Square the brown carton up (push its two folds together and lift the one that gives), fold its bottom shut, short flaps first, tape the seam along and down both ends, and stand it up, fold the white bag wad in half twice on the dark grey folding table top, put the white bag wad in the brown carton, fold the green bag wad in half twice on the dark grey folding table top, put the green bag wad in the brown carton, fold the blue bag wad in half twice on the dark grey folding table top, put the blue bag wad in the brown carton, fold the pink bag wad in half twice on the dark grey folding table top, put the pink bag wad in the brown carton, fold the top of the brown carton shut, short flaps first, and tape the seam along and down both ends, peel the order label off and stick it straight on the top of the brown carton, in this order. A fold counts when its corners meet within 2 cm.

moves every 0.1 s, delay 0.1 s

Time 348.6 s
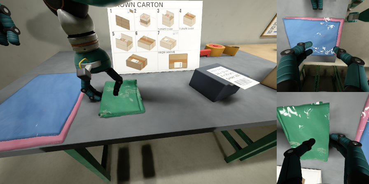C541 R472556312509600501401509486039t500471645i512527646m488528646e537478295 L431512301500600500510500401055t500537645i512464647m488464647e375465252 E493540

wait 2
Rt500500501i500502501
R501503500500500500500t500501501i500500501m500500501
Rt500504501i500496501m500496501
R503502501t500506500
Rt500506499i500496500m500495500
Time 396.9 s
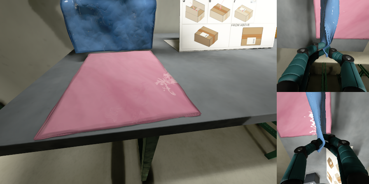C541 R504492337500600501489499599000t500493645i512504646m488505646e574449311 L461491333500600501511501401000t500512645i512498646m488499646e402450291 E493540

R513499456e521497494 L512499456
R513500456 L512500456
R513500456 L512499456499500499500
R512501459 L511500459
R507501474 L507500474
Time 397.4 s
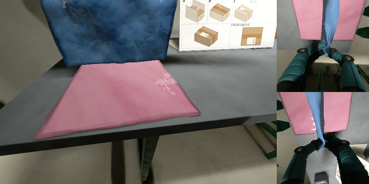C541 R510492314499600501489499599000t500493645i512504646m488505646e585448308 L467491309500600501511501401000t500512645i512498646m488499646e398449288 E493540

R503500490
hold
hold
hold
L500500499
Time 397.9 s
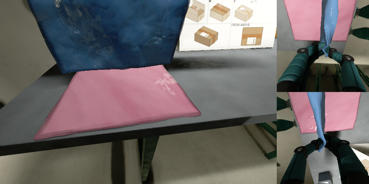C541 R512492307500600500489500599000t500493645i512504646m488505646e587447307 L469491303500600500511500401000t500512645i512498646m488499646e398449288 E493540

hold
hold
hold
hold
hold
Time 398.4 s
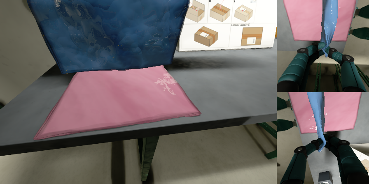C541 R512492307500600500489500599000t500493645i512504646m488505646e587447307 L469491302500600500511500401000t500512645i512498646m488499646e398449288 E493540

hold
hold
hold
hold
hold
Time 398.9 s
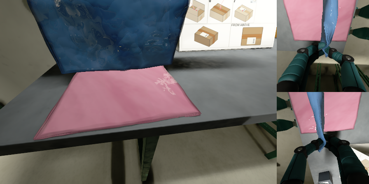C541 R512492307500600500489500599000t500493645i512504646m488505646e587447307 L469491302500600500511500401000t500512645i512498646m488499646e398449288 E493540

hold
hold
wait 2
R500498500 L500498500
R500491500501500500500e498496499 L500491500e502495499
R500481500e498489497 L500481500501500500500e503488497
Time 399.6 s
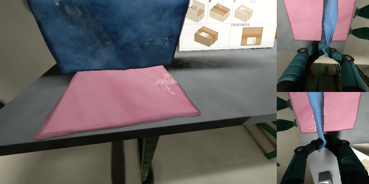C541 R512492307500600500489500599000t500493645i512504646m488505646e586447307 L469491302500600500511500401000t500512645i512498646m488499646e398449288 E493540

R500473500502500500500e498483495 L500473499502500500500e503482495
R500475499e498483494 L500476499e503482494
R501477499e499482492 L500477499e503481492
R501478500500500500500e500480490 L499478499500500501500e503479490
R500479500e500479488 L499479500e503479489
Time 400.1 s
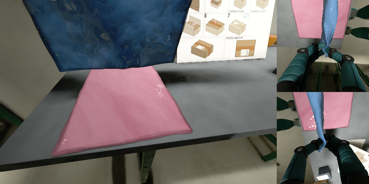C541 R512491305500600502489498599000t500493645i512504646m488505646e586452303 L469490300500600502511502401000t500512645i512498646m488499646e399453284 E493540

R500483500e499482487 L500483500e503482488
R501490501499500500500e500487486 L500490500499500500500e504487486
R500499501498500500500e499497489 L500500501498500499500e503496489
R500505501498500500500 L499505501e501504495
L499505501499500500500
